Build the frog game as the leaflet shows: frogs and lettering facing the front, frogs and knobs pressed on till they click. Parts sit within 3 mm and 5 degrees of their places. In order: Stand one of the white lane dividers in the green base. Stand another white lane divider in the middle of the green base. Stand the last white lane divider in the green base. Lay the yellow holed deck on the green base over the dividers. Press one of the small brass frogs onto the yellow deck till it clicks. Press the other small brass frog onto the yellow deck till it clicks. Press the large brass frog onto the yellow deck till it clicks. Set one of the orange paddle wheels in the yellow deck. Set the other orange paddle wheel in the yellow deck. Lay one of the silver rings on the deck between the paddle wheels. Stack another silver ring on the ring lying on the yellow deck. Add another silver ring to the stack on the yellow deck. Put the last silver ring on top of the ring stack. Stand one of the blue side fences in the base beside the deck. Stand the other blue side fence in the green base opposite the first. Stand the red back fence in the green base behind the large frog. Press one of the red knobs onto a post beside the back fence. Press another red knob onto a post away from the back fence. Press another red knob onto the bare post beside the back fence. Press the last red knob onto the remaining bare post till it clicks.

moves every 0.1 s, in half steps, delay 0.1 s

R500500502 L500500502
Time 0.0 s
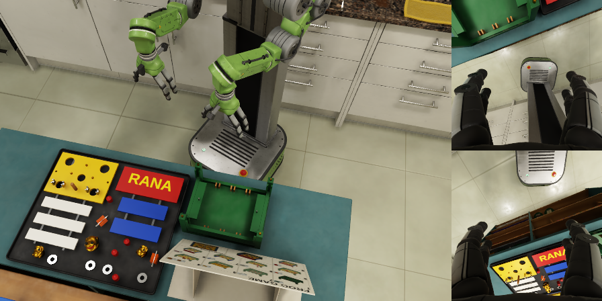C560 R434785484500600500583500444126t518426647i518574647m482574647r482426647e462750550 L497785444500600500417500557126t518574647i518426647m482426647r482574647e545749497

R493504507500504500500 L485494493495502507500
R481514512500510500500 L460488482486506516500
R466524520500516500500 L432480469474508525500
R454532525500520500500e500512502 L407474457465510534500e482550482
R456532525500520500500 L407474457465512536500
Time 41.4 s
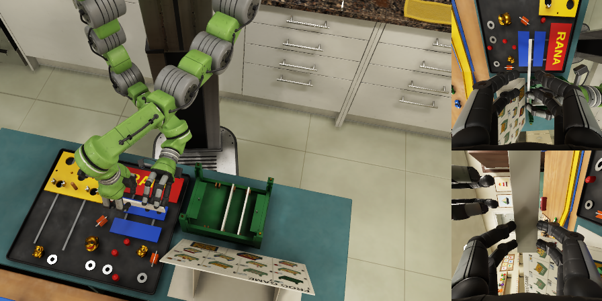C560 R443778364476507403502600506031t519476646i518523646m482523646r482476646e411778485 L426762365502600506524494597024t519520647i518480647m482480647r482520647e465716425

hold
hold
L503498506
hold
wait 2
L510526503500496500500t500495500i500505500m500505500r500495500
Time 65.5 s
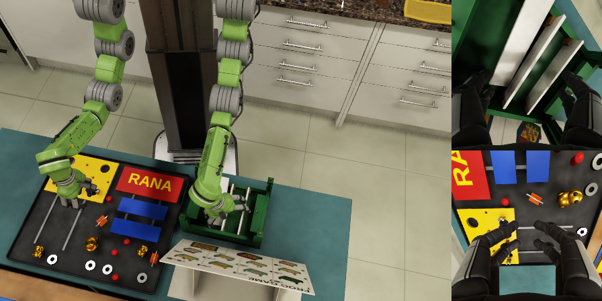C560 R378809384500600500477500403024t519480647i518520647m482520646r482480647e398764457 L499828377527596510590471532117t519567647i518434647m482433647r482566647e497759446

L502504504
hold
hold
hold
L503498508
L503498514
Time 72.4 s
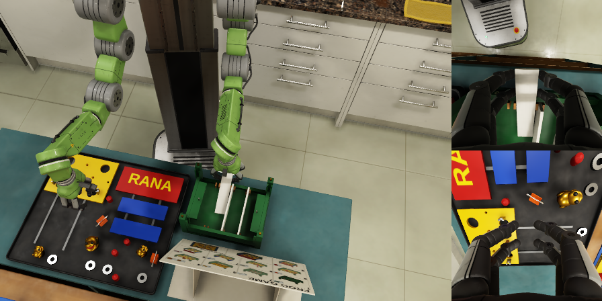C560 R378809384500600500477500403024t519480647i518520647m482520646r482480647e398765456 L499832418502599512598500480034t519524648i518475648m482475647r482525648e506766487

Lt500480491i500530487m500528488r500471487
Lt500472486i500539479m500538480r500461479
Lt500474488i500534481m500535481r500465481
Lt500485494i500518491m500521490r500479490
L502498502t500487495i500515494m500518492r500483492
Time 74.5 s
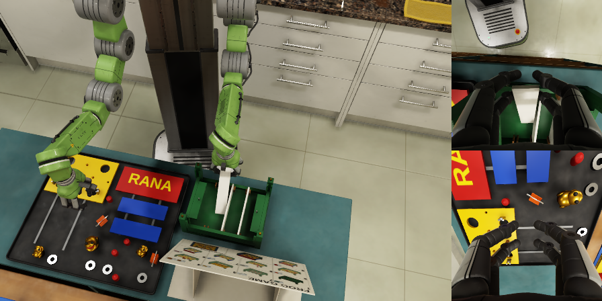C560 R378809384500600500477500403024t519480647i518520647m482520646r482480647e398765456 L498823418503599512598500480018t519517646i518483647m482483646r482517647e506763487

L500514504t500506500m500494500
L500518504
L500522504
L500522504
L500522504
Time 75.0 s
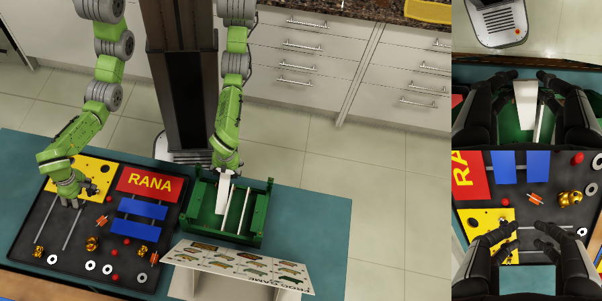C560 R378809384500600500477500403024t519480647i518520647m482520646r482480647e398765456 L498828419503599512598500480029t519523646i518478647m482477646r482523647e506765488

L500520504
L502516504501498510500
L502510504502494520500
L502508504502492524500
L502506502502492522500
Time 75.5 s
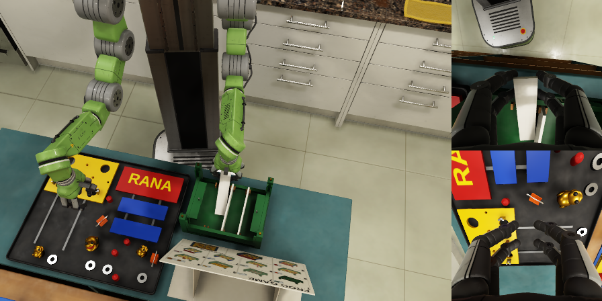C560 R378809384500600500477500403024t519480647i518520647m482520646r482480647e398765456 L498832419491599513598511484029t519523646i518477647m482477646r482523647e506766488

L502506502504494520500
L500506504504496518500
hold
L500500502500498504500
hold
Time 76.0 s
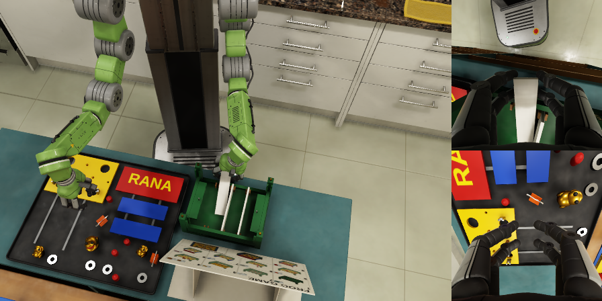C560 R378809384500600500477500403024t519480647i518520647m482520646r482480647e398765456 L498833420478596515596524488029t519523646i518477647m482477646r482523647e507767487

hold
L500498500t500506500i500494500m500494500r500506500
L498498500500498498500t500507500i500492500m500492500r500507500
L498498498
Lt500503500
L500498500i500499500m500499500
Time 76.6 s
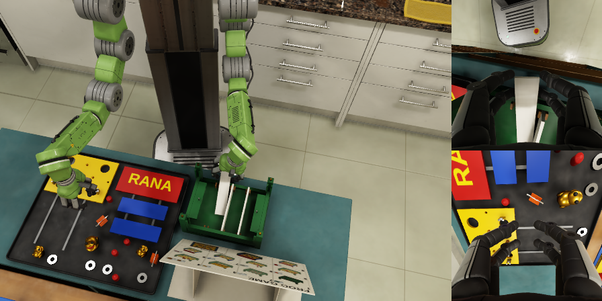C560 R378809384500600500477500403024t519480647i518520647m482520646r482480647e398765456 L497833419479597515597523489043t519529647i518470647m482470647r482529647e507767486

L500496500r500501500
L502492496
L501488492
L501488492
L501490494
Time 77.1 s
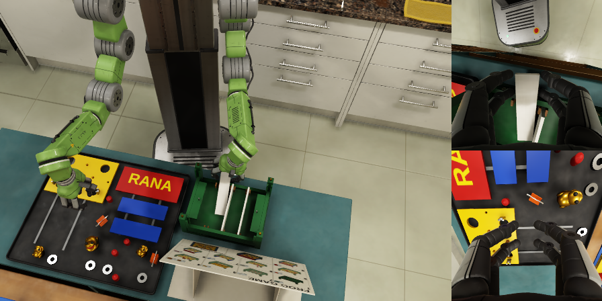C560 R378809384500600500477500403024t519480647i518520647m482520646r482480647e398765456 L497831418479597515597523489044t519530647i518470647m482470647r482530647e507766485

L502494498
hold
hold
Lt500495500i500506500m500506500r500494500
L502498500t500489500i500511500m500511500r500489500
Lt500488500i500512500m500512500r500488500
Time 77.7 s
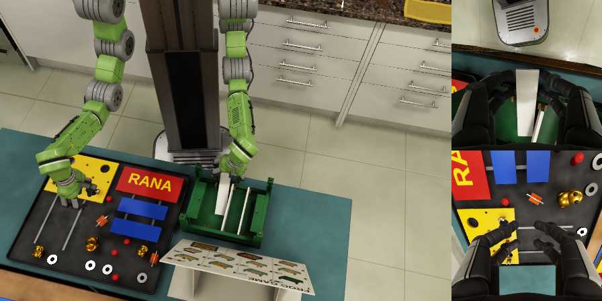C560 R378809384500600500477500403024t519480647i518520647m482520646r482480647e398765456 L497831417479597515597523489039t519528647i518472647m482472647r482528647e507766484

Lt500496499i500506498m500506498r500494498
L500500502t500489495i500519492m500519493r500482493
Lt500480491i500531486m500530486r500471487
Lt500478491i500532486m500532486r500468486
L500498502
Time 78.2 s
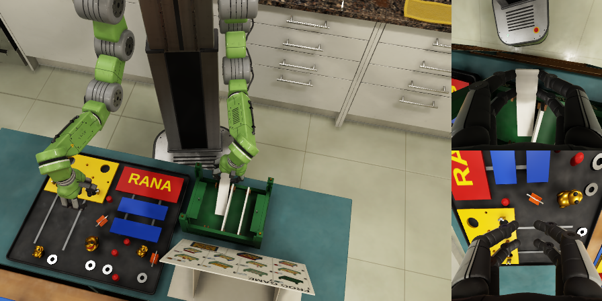C560 R378809384500600500477500403024t519480647i518520647m482520646r482480647e398765456 L498830417479597515597523489032t519524646i518476646m482476646r482524646e507766484

Lm500530487
hold
hold
hold
L500498502
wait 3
L500496502
L500494502
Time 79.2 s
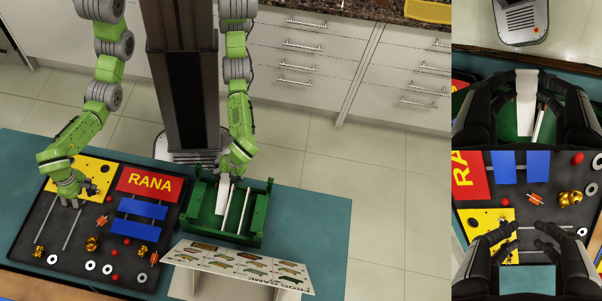C560 R378809384500600500477500403024t519480647i518520647m482520646r482480647e398765456 L498830417479596515597523489032t519524646i518476646m482476646r482524646e507766484

L498490502
L496486502
L494478503
L494472503
L498468502
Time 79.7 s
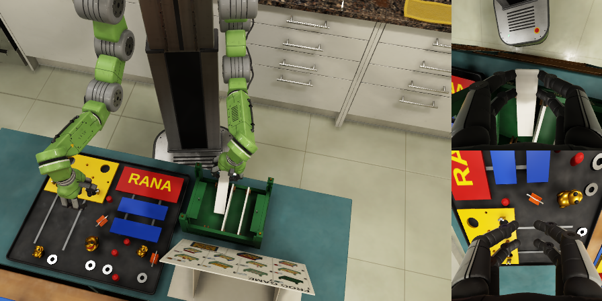C560 R378809384500600500477500403024t519480647i518520647m482520646r482480647e398765456 L496826417479597515597523489032t519524646i518476646m482476646r482524646e507765485

L498466502
L498466502
L500472502
L500482500
hold
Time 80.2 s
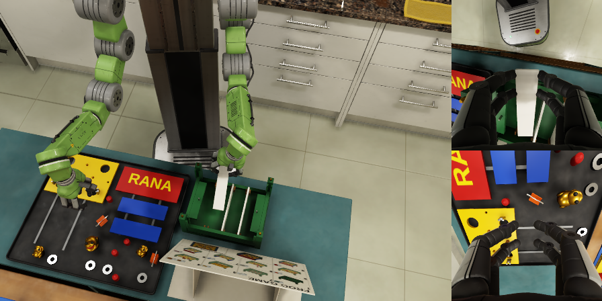C560 R378809384500600500477500403024t519480647i518520647m482520646r482480647e398765456 L496818417479597515597523489032t519524646i518476646m482476646r482524646e507762484

hold
hold
R517492494500482500500
R537486484500460500500
R556480474500440500500
R569476467502428498500 L502500502
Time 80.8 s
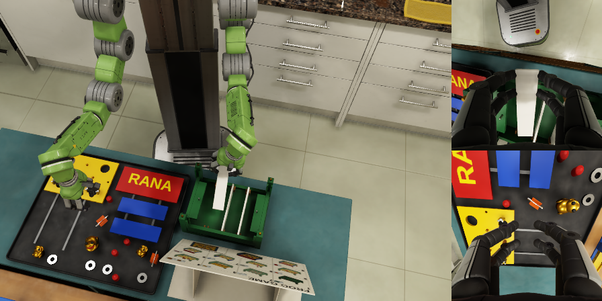C560 R383807381500600500496500400024t519480647i518520647m482520646r482480647e400762454 L496818417479597515597523489032t519524646i518476646m482476646r482524646e507762484

R577470464502420498500
R579470468500418498500
R581470469500416498500
R582470471502416498500 L500494502498500498500
R584468475502416498500 L502478498491504491500
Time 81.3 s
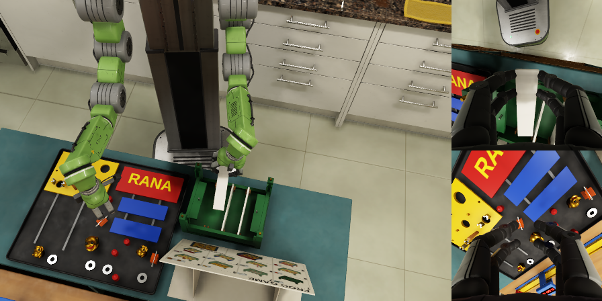C560 R404800372500600502566501425024t519480647i518520647m482520646r482480647e407754445 L496818417479597515597523489032t519524646i518476646m482476646r482524646e507762485

R586468479500418496500 L503462492484512484500
R587466485500418496500 L504458481471522469500
R588466491502416496500 L505462473459532456500
R590464495502416496500 L505464467450536449500
R592464497500416496500e538456482 L507466467448538447500
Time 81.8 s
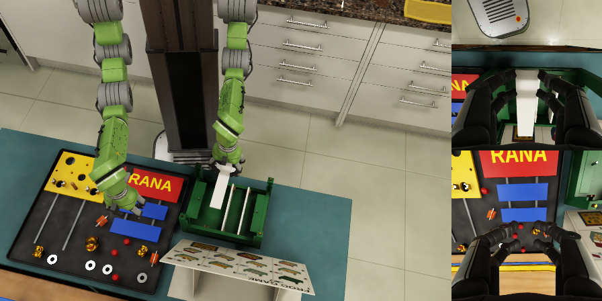C560 R427791367501600504600500492024t519480647i518520647m482520646r482480647e417744439 L498809411506599491595491469032t519524646i518476646m482476646r482524646e507762493

R593464502500416496500e541456486 L509466467448538447500
R591462507500418496500e541456488 L511466467450536447500
R592464513502418496500 L510468465448536447500
R592462517502416496500 L510468465448538447500
R593462521502416496500 L513470467448538447500
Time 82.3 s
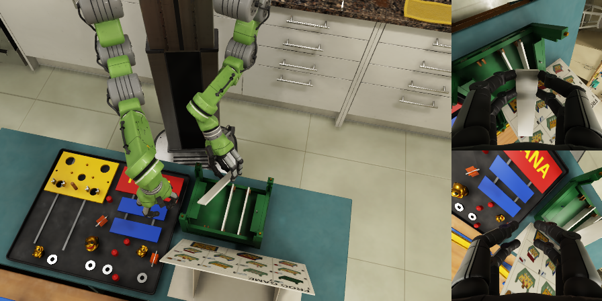C560 R453782368500600505576496565024t519480647i518520647m482520646r482480647e428732436 L502799400538571441562433459031t519524646i518476646m482476646r482524646e514765506

R591460527502416496500 L512470465448538447500
R590460531502416496500 L513472467450536449500
R588460535502418496500e545466503 L511474471453534453500e508510523
R584460538502420496500e547474503 L509480475462528460500e495510529
R578466536502424496500 L508488483473522471500
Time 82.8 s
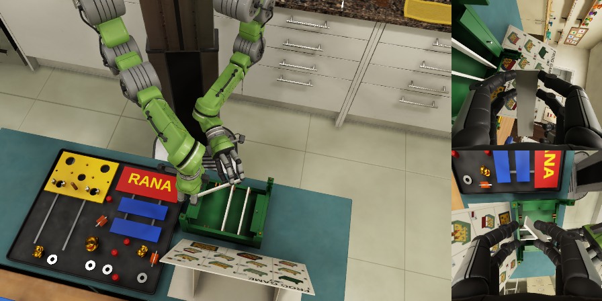C560 R477772375498600507509494599024t519480647i518520647m482520646r482480647e441722437 L504790389533519408513402484031t519524646i518476646m482476646r482524646e518768515

R557492526502444496500e532500501 L505494491484512484500e491506511
R534516517502466496500
R513522509502484498500
R500510504
R496504502
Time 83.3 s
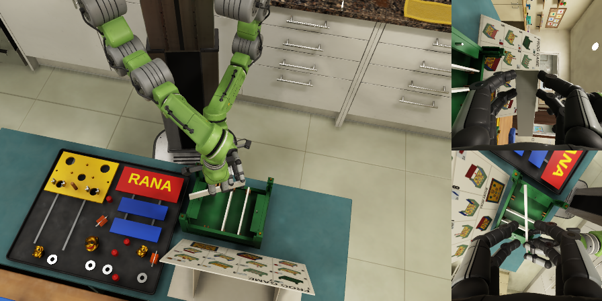C560 R489772380498600507471492595024t519480647i518520647m482520646r482480647e446723437 L505789387527507404502400493031t519524646i518476646m482476646r482524646e517769517

hold
R498500502
hold
hold
hold
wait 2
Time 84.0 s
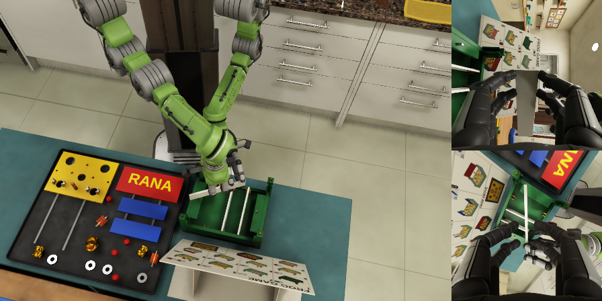C560 R489773380498600507472492596024t519480647i518520647m482520646r482480647e446724437 L505789387528507404502400493031t519524646i518476646m482476646r482524646e517769517

R494498503 L494498503
hold
hold
hold
R505530506498500500500t500506500i500495500m500496500r500505500 Li500530487r500469485
R509556511496502500500
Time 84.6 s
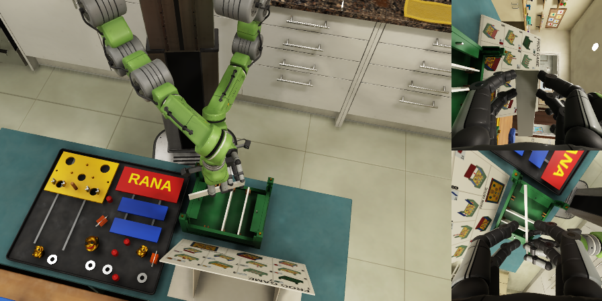C560 R489773380498600507472493596024t519480647i518520647m482520646r482480647e446725437 L505789387528507404502400493031t519524646i518476646m482476646r482524646e517769517

R507556511t500506500i500495500m500496500r500505500
R503536506t500506500i500495500m500496500r500505500
R498522504t500505500i500495500m500496500r500505500
R496510502t500506500i500495500m500496500r500505500
Rt500506500i500495500m500496500r500505500
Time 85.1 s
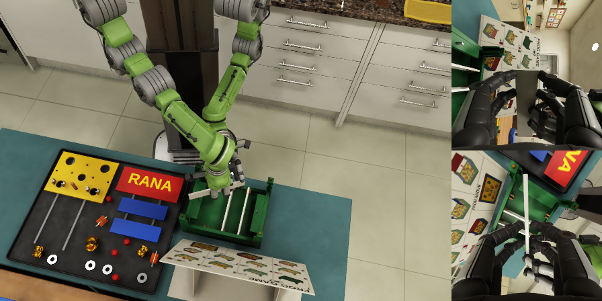C560 R490784381498600506472494596006t519490647i518512647m482514646r482488647e446732439 L505789387528507404502400493031t519524646i518476646m482476646r482523646e517769517

R496502502t500506500i500495500m500496500r500505500
Rt500500499i500500499m500496501r500506500
Rt500503498i500496498m500499499r500502499
Rt500513493i500482491m500485492r500516491
Rt500523488i500468482m500471483r500529482
R498498502t500528483i500461474m500464476r500537474 Lt500484494i500524491m500524491r500477491
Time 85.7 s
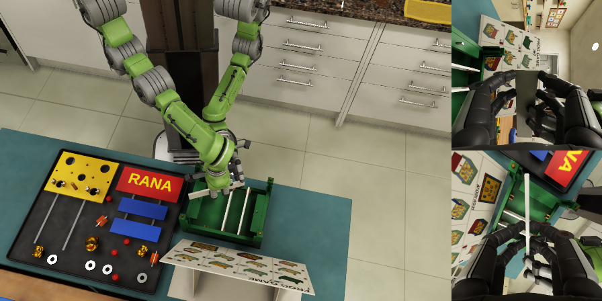C560 R490785381498600506473494596000t519494646i518510646m482509645r482494646e445733439 L505788387527507404502400493032t518524646i518476646m482476646r482524646e517769517

Rr500535475 L498498502t500494498i500508498m500509498r500492498
L498498504t500501500i500499500m500499500r500501500
Lt500501500i500499500m500499500
Lt500501500i500498500m500499500r500501500
L496498504t500502500i500498500m500498500r500501500
L495498511t500502500i500498500m500498500r500502500
L487496533m500498500
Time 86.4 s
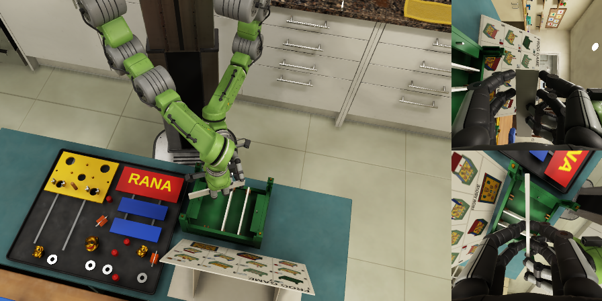C560 R490785381498600506472494596000t519494646i518510646m482509645r482494646e446733439 L505788388527507404502400493039t518528646i518473646m482472646r482526646e518769517

L482496558m500499500
L481496566t500501500i500499500r500501500
L482494558i500499500r500502500
L488494535m500499500
Li500499500
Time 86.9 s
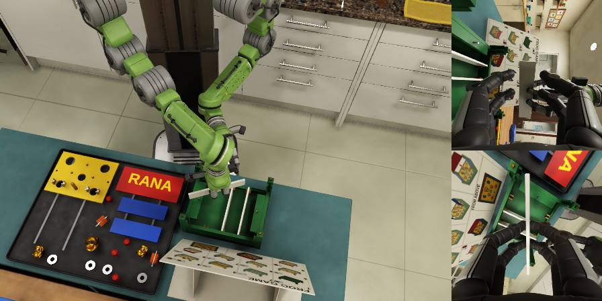C560 R490785381498600506472494596000t519494646i518510646m482509645r482494646e446733439 L501787402527507404502400493041t518529646i518471646m482471646r482529646e529765521

hold
hold
L524498502500498502500
L554494500503494510500t500501500
L577482490507480531500
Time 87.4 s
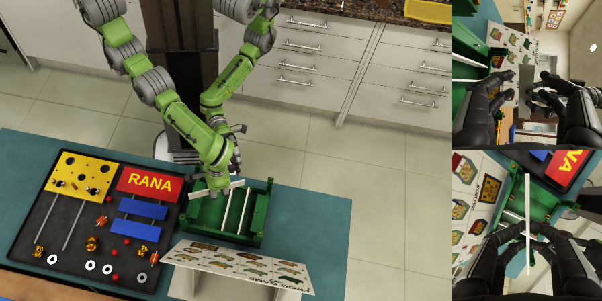C560 R490785381498600506473494596000t519494646i518510646m482509645r482494646e445733439 L507787401529509405505400492042t518529646i518471646m482471646r482529646e527763525

L582466479509468551500
L571460471513460563500
L555458468513458567500
L541458466515456569500
R498496502 L535458466515456569500
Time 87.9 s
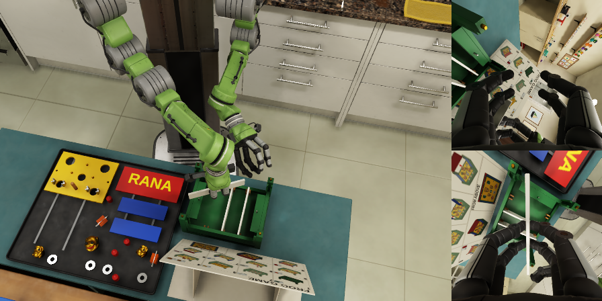C560 R490785381498600506473494596000t519494646i518510646m482509645r482494646e446733439 L525779394547541421560420494043t518530646i518471646m482471646r482529646e512762518

R500476502 L533458468515458571500
R498460502500496500500 L533458470515458571500
R495480507500476498500 L533458468515458569500
R491518511498456498500 L535458468515458569500
R488564517496440498500 L535458470515458567500
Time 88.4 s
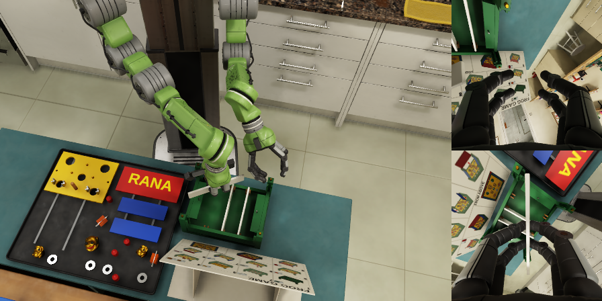C560 R489782382498600505457495590000t519494646i518510646m482509645r482494646e445731440 L534769385533578446594472518043t518530646i518471646m482470646r482529646e507756487

R486592520496430498500 L533464472515460563500
R484606522498428498500 L524482481511470547500
R484606522496430496500 L515500490505482530500
R486600522496432496500 L506508497501492514500
R486592522496438496500 Le511534471
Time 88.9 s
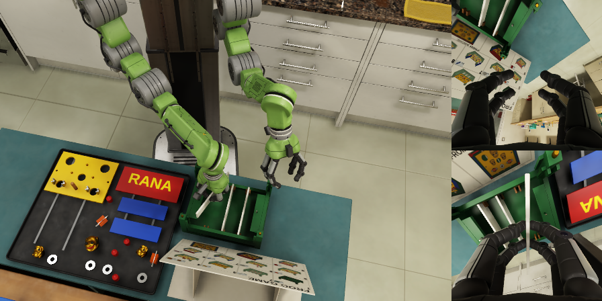C560 R486809387498600500411498545000t519494646i518510646m482509645r482494646e440746448 L540766380512590459592506539043t518530646i518471646m482470646r482529646e513748470

R488572515498454498500 Le509534475
R491554511498472498500 L496500502500500500500
R496530504498488498500 Le509534473
R498514502 Le509534473
R498504500 Le507534473
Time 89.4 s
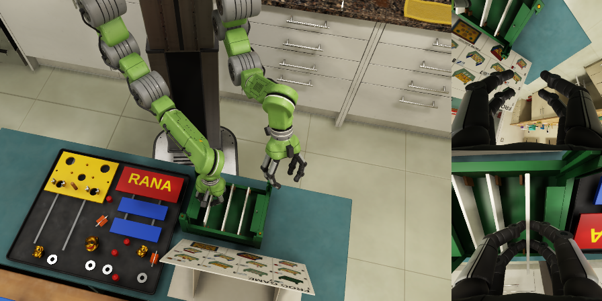C560 R485822389499600498403500523000t519494646i518510646m482509645r482494646e438751451 L540766380512590459592506539043t518530646i518471646m482470646r482529646e513749470

Le507534473
Le507534473
Le509534473
R498500502 Le509534473
L498498502e509534473
hold
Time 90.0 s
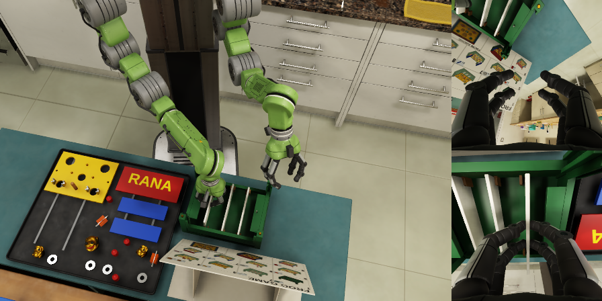C560 R485823389499600498403500523000t519494646i518510646m482509645r482494646e438752451 L540766380512590459592506539043t518530646i518471646m482470646r482529646e513749470

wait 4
R500500496
R503502492500498502500
R503502494
R500504500m500464476r500534477
R498506502
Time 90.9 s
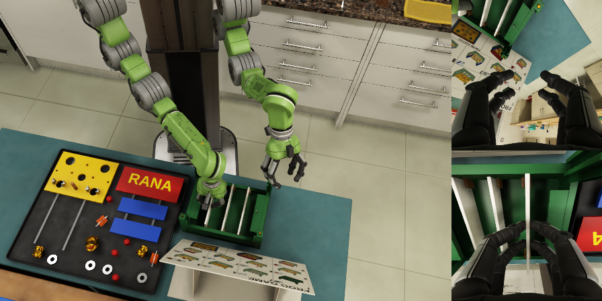C560 R486824387498600499403499522000t519494646i518510646m482509645r482494646e439751449 L540766380512590459592506539043t518530646i518471646m482470646r482529646e513749470

R498510502
R498508500
R496506500
R496508498
R498512500
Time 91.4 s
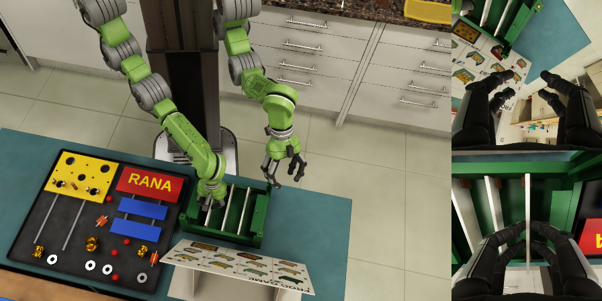C560 R485826387498600498402499522000t519494646i518510646m482509645r482494646e439752448 L540766380512590459592506539043t518530646i518471646m482470646r482529646e513749470

R498508502
hold
R498498502498500498500
hold
hold
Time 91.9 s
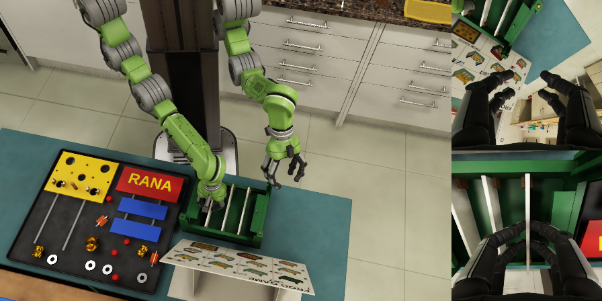C560 R485828387499600498402499522000t519494646i518510646m482509645r482494646e439752449 L540766380512590459592506539043t518530646i518471646m482470646r482529646e513749470

R498506502500500502500t500520489i500469482m500472483r500527484
R500512500501500506500t500507497i500489496m500489496r500510496
R502508500504500516500t500499500i500501500m500501500r500499500
R502502502504500522500t500499500i500501500
R500496502504500520500t500499499i500501499m500501499r500499499
